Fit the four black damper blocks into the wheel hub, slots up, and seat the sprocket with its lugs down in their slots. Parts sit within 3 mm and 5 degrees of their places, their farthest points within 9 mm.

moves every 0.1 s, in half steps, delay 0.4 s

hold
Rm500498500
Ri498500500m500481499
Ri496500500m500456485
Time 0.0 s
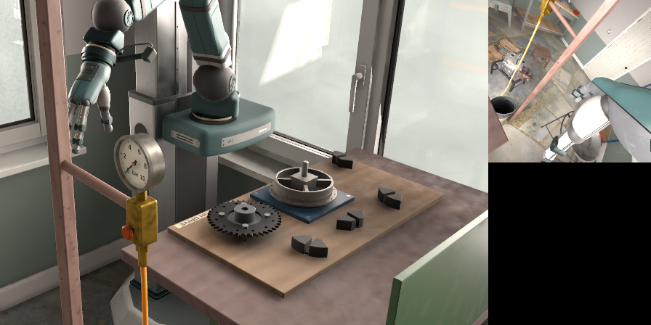C523 R431609531500600500464500407096t515488623i521606624m504606625e470546641

Ri495500500m501444462
Ri496500500m502457456
Rm502480467
hold
Rm501498493
Rm500500495
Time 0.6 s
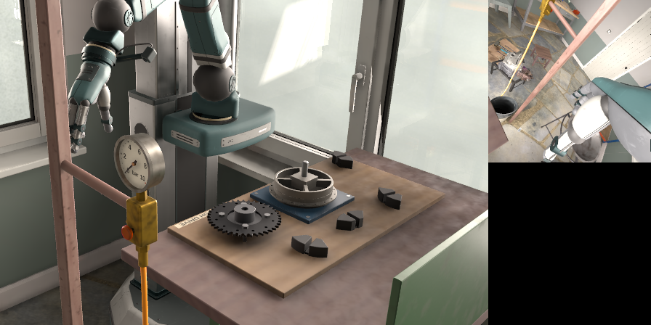C523 R431609531500600500464500407077t515488623i517605624m505554601e470546641

B495500500
B482500500
B465500500
B455500500
B455500500
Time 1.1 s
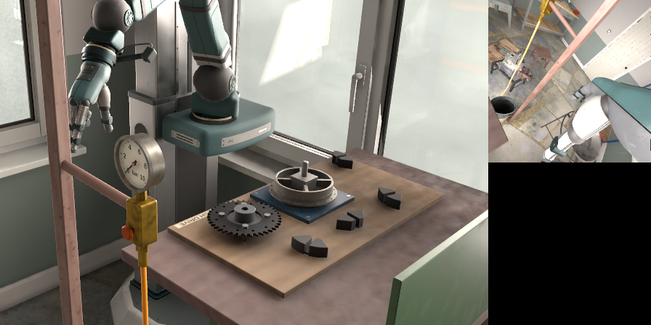C523 R431609531500600500464500407072t515488623i516605624m506543575e470546641

B465500500
B481500500
hold
hold
hold
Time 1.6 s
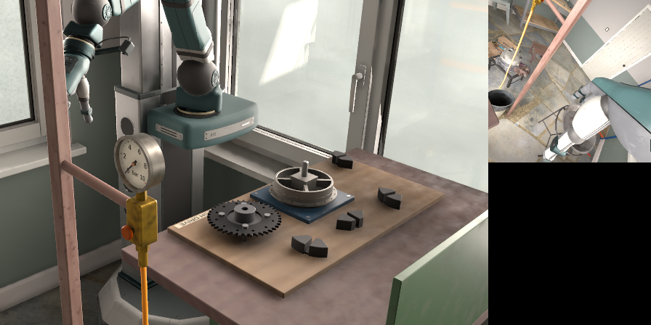C523 R417609544500600500464500407072t515488623i516605624m506544574e458546652

hold
hold
hold
R540496501500494500500t500509501i500491501
R580490504500486500500t500505502i500490503
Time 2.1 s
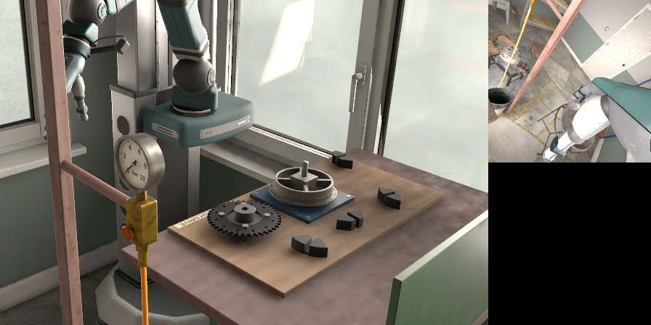C523 R416609545500600500464500407072t515488623i516605624m506544574e454546656

R607486508500482500500t500518504i500478503m500500497
R611488512500480500500t500504501i500495501m500499500
R614490516503480499500t500516502i500486501m500500498
R616490522503480499500t501525500i501479499m500500497
R616490526501480498500t500495499i500504499m500500501
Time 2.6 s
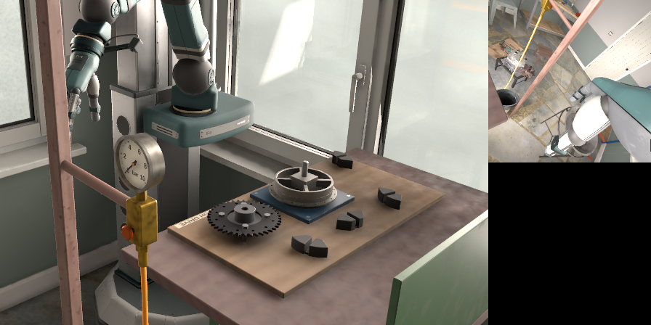C523 R426607546500600500470500405062t515494624i516597626m506544574e457545658

R614492532500478500500t500502500i500498499m501500500
R614492537502478501500t499486497i499517498m500500503
R611494542503478499500t500491498i500512499
R609494547501478498500t500490498i500513499
R607496551501478498500i500506499
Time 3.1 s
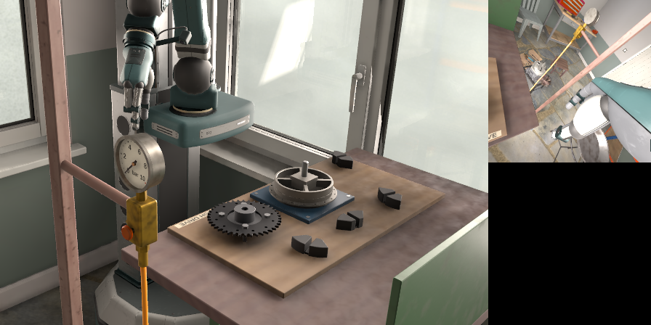C523 R454605551500600500487500401037t515510627i516581627m506543572e464541666

R606498557501478498500
R603500562503478499500
R597500568503476499500
R595500572503476499500
R592502577501476498500
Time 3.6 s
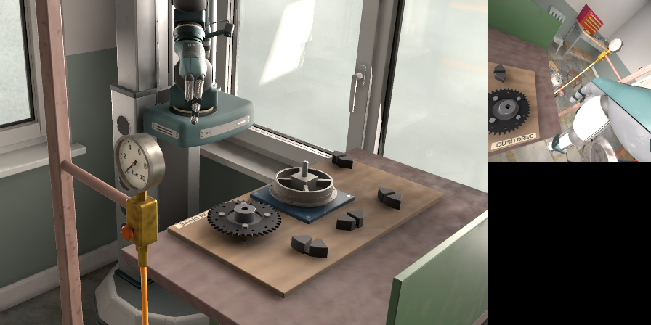C523 R478604562499600501505501400056t515499625i515595626m506544574e469538677

R588504582501476498500
R582506588501476498500
R579508590503474499500
R574510595503474499500
R568512598503474499500
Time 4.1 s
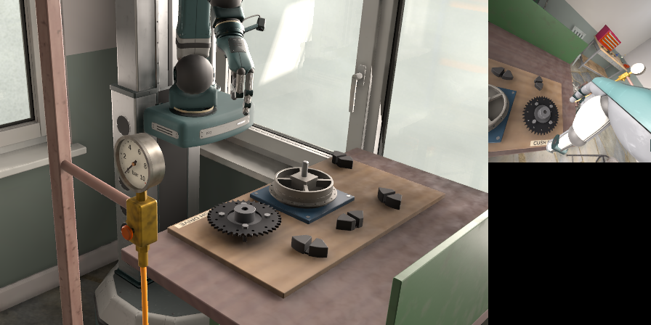C523 R503604581499600502528502404057t515498624i515596625m506544574e469537690

R560514603503474499500
R552514589503476499500
R532508554
R515504519
hold
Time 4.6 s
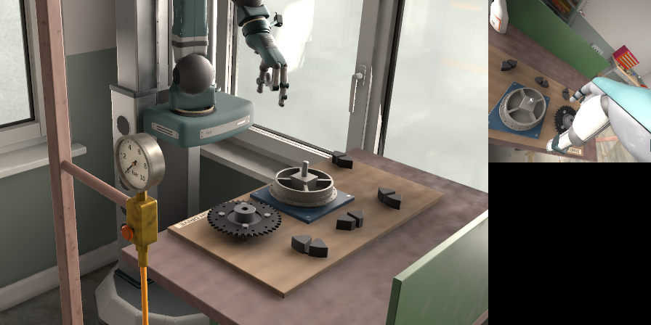C523 R520607604498600502549503413057t515498624i515596625m506544574e463537702

R504500502
R502498501500498500500
hold
R511508488501502498500t500511500i500487500
R529526468504508493500
